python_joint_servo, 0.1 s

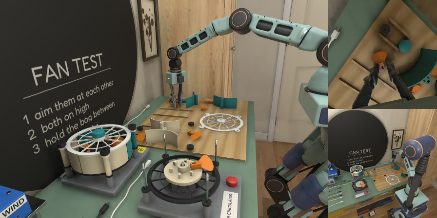R joints 22 67 17 53 -18 63 30, 676 -168 32, 0 0 -100, -59 -81 0, 26. Torso joints 355. Base. Camera 321 929 442, 35 -87 -36, -94 -35 -6
arm.servo_j([0.384, 1.163, 0.305, 0.917, -0.319, 1.099, 0.517])
arm.gripper.move(0.026)
torso.move(0.355)
base.move(0.000, 0.000, 0.000)

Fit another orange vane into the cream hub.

arm.servo_j([0.383, 1.163, 0.305, 0.915, -0.319, 1.101, 0.517])
arm.gripper.move(0.000)
